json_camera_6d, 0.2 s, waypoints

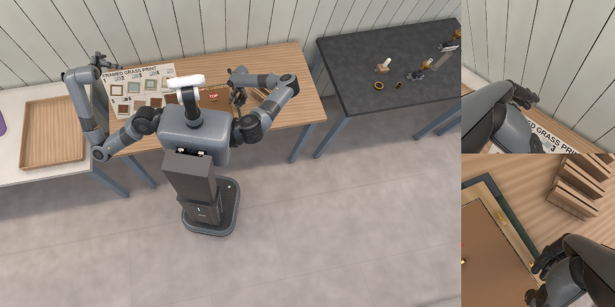R 16 -312 1685, -53 68 50, 70 1 71, 24, tips 17 27 123, 25 67 124, 6 67 125, -14 68 121. L -570 -434 1326, 50 -26 83, 82 47 -35, 96, tips 17 13 122, 29 -106 123, 6 -107 125, -18 -107 121. Base. Camera 1529, 0 -39 -92
{"right": {"position": [0.016, -0.312, 1.685], "rotation": [-0.480, -0.729, 0.488, 0.702, 0.015, 0.712], "gripper": 0.024, "thumb": [0.017, 0.027, 0.123], "index": [0.025, 0.067, 0.124], "middle": [0.006, 0.067, 0.125], "ring": [-0.014, 0.068, 0.121]}, "left": {"position": [-0.570, -0.434, 1.326], "rotation": [0.297, -0.847, -0.440, 0.815, 0.465, -0.345], "gripper": 0.096, "thumb": [0.017, 0.013, 0.122], "index": [0.029, -0.106, 0.123], "middle": [0.006, -0.107, 0.125], "ring": [-0.018, -0.107, 0.121]}, "base": [0.000, 0.000, 0.000]}

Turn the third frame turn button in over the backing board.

{"right": {"position": [0.019, -0.301, 1.675], "rotation": [-0.456, -0.784, 0.421, 0.617, 0.063, 0.785], "gripper": 0.023, "thumb": [0.017, 0.028, 0.123], "index": [0.025, 0.067, 0.124], "middle": [0.006, 0.067, 0.125], "ring": [-0.015, 0.068, 0.121]}, "left": {"position": [-0.570, -0.433, 1.327], "rotation": [0.297, -0.848, -0.440, 0.815, 0.465, -0.345], "gripper": 0.096, "thumb": [0.017, 0.013, 0.122], "index": [0.029, -0.106, 0.124], "middle": [0.006, -0.107, 0.125], "ring": [-0.018, -0.107, 0.121]}, "base": [0.000, 0.000, 0.000]}
